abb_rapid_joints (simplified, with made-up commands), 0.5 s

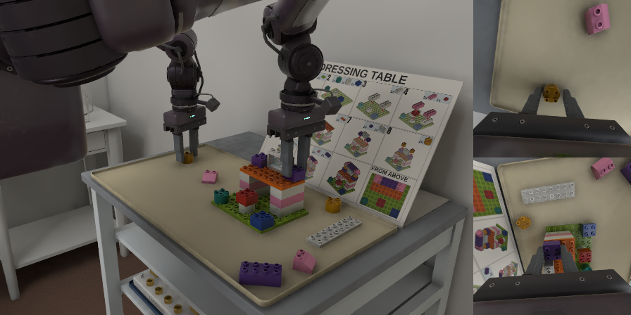R joints 105 14 -118 79 -69 18 67, 543 -71 99, 0 0 -100, -100 3 0, 31. L joints 101 43 -126 84 -62 10 55, 532 293 26, 1 0 -100, -97 -23 0, 42. Torso joints 686. Base. Camera -60 -610 422, 60 72 -35, 77 -64 0
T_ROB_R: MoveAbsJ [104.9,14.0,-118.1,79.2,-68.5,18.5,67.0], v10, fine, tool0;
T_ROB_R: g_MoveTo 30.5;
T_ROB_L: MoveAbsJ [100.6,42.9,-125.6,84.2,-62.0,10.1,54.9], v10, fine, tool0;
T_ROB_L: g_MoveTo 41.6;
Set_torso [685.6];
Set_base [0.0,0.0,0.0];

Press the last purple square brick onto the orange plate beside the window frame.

T_ROB_R: MoveAbsJ [104.3,14.0,-118.3,78.8,-68.2,18.2,66.9], v10, fine, tool0;
T_ROB_R: g_MoveTo 0.0;
T_ROB_L: MoveAbsJ [100.5,42.7,-125.6,83.9,-62.1,10.3,54.8], v10, fine, tool0;
Set_base [-0.1,0.0,0.0];
